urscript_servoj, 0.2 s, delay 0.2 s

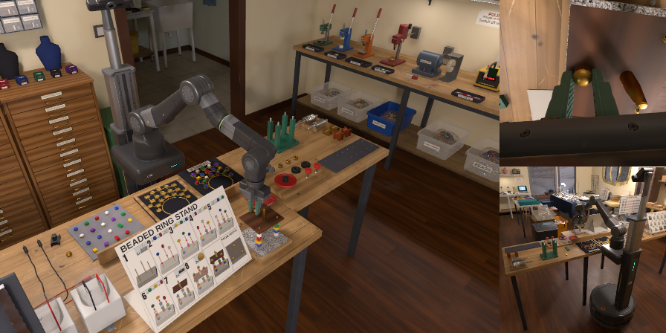R joints -11 63 44 0 74 -91, 753 71 136, 0 0 -100, 98 21 0, 19. Torso joints 525. Base. Camera 1551 -652 1065, -62 54 -56, 65 76 1
servoj([-0.1953, 1.0918, 0.7598, 0.0001, 1.2839, -1.5881])
rq_move(211)
set_torso([0.525])
set_base([0.000, 0.000, 0.0000])

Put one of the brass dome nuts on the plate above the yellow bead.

servoj([-0.1995, 1.0847, 0.7777, -0.0036, 1.2759, -0.6291])
rq_move(225)
set_base([0.000, 0.000, -0.0002])
